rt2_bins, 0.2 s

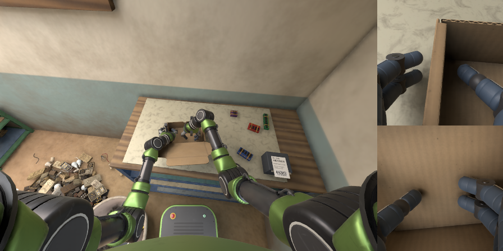R 563 -17 889, 1 0 -100, 3 -100 0, 41, tips 0 -30 146, 12 29 147, -12 27 147. L 616 135 896, 78 11 -61, 9 -99 -6, 39, tips 0 28 145, 12 -27 147, -12 -27 146. Base. Head 0 56. Camera 98 -2 1719, 56 0 -83, 0 -100 0

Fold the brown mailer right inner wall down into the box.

0 129 128 128 128 128 128 168 128 128 128 128 128 128 128 128 128 129 128 136 128 139 127 176 128 128 128 128 128 128 128 128 128 128 128 128 128 128
